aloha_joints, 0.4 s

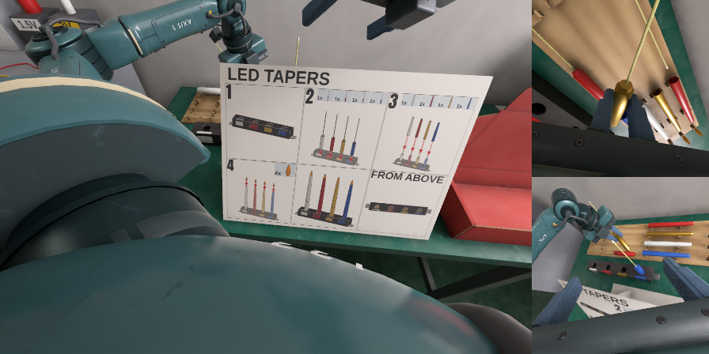R joints 140 -6 -119 80 -12 28 -7, 422 241 321, 17 75 -64, 88 -41 -25, 110. L joints 66 81 -59 91 -93 82 90, 462 496 99, 25 -5 -97, 96 -15 25, 19. Torso joints 259. Base. Head 46 52. Camera 82 54 430, 43 45 -78, 72 -70 0
[1.150, 1.417, -1.038, 1.591, -1.620, 1.433, 1.570, 0.18, 2.448, -0.113, -2.072, 1.400, -0.205, 0.490, -0.127, 1.00, 0.259, 0.000, 0.000, 0.000, 0.801, 0.900]

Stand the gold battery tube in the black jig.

[1.121, 1.540, -1.035, 1.786, -1.656, 1.320, 1.388, 0.00, 2.449, -0.113, -2.072, 1.400, -0.205, 0.489, -0.127, 1.00, 0.259, 0.000, 0.000, 0.000, 0.800, 0.900]
